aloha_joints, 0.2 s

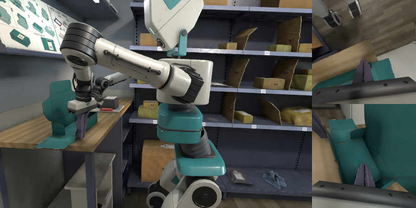R joints 98 40 -110 98 -94 42 -1, 573 -95 20, 38 40 -83, 85 -51 14, 3. L joints 112 24 -118 101 100 -64 58, 474 81 26, 13 -4 -99, 25 97 -1, 3. Torso joints 310. Base. Camera 119 782 339, 3 -98 -21, -100 -4 4
[1.949, 0.413, -2.052, 1.761, 1.753, -1.122, 1.005, 0.02, 1.705, 0.705, -1.912, 1.707, -1.634, 0.729, -0.023, 0.03, 0.310, 0.000, 0.000, 0.000]

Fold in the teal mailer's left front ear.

[1.909, 0.361, -2.050, 1.570, 1.821, -1.164, 0.918, 0.05, 1.689, 0.691, -1.923, 1.693, -1.644, 0.723, -0.021, 0.05, 0.310, 0.000, 0.000, 0.000]
